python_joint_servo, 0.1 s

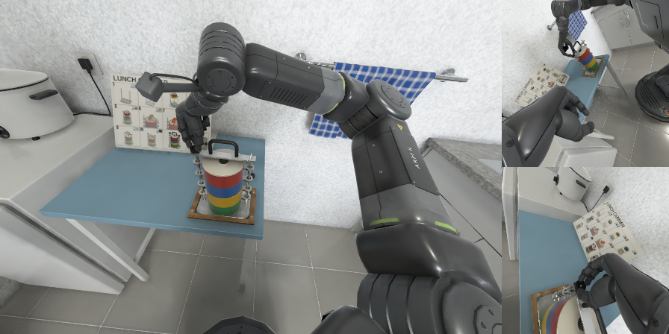R joints 119 43 -85 110 80 -82 57, 505 -122 1035, 0 1 -100, 98 20 0, 12, tips 15 33 124, 24 60 125, 6 60 125, -10 40 66, -21 39 59. L joints 134 74 -91 94 132 -96 -41, 393 338 1102, 0 -1 -100, -25 97 -1, 5, tips 15 -32 124, 15 -62 126, 6 -43 74, -10 -40 66, -22 -39 59. Torso joints 192. Base. Head -31 35. Camera 143 -45 1282, 61 -43 -67, -52 -85 8
right.servo_j([2.084, 0.747, -1.475, 1.921, 1.403, -1.434, 1.003])
right.gripper.move(0.012)
right.move_thumb(0.015, 0.033, 0.124)
right.move_index(0.024, 0.060, 0.125)
right.move_middle(0.006, 0.060, 0.125)
right.move_ring(-0.010, 0.040, 0.066)
right.move_little(-0.021, 0.039, 0.059)
left.servo_j([2.346, 1.283, -1.582, 1.646, 2.310, -1.674, -0.709])
left.gripper.move(0.005)
left.move_thumb(0.015, -0.032, 0.124)
left.move_index(0.015, -0.062, 0.126)
left.move_middle(0.006, -0.043, 0.074)
left.move_ring(-0.010, -0.040, 0.066)
left.move_little(-0.022, -0.039, 0.059)
torso.move(0.192)
base.move(0.000, 0.000, 0.000)
head.move(-0.548, 0.604)

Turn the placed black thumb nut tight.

right.servo_j([2.176, 0.581, -1.597, 1.884, 1.356, -1.712, 1.603])
right.gripper.move(0.013)
right.move_index(0.023, 0.060, 0.125)
right.move_middle(0.006, 0.060, 0.126)
right.move_ring(-0.010, 0.041, 0.066)
right.move_little(-0.022, 0.040, 0.059)
left.servo_j([2.348, 1.282, -1.580, 1.645, 2.311, -1.675, -0.708])
left.gripper.move(0.006)
left.move_middle(0.006, -0.044, 0.074)
left.move_ring(-0.010, -0.040, 0.067)
left.move_little(-0.021, -0.039, 0.060)
